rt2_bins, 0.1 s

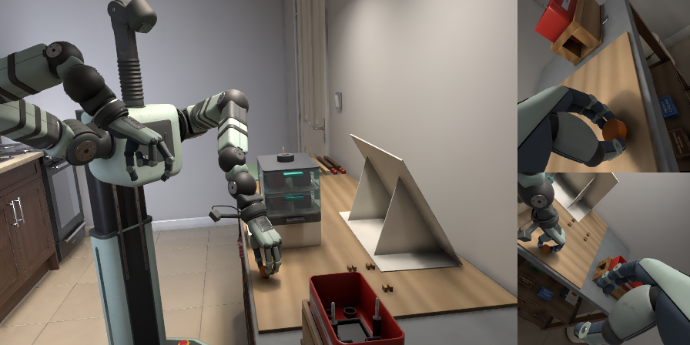R 475 -294 295, 1 0 -100, 87 49 0, 49, tips 13 8 104, 20 70 105, 6 70 105, -9 33 55. L 585 -87 34, 0 1 -100, -95 32 1, 21, tips 13 -22 104, 20 -56 105, 5 -56 105, -8 -34 53. Base. Camera 1087 -754 462, -59 78 -23, 80 59 -6

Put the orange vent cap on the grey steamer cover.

0 128 128 128 128 128 128 99 128 128 128 128 128 128 128 128 128 128 128 128 128 128 128 128 128 128 235 128 128 128 128 128 128 128 129 128 128 128 127 128 128 128
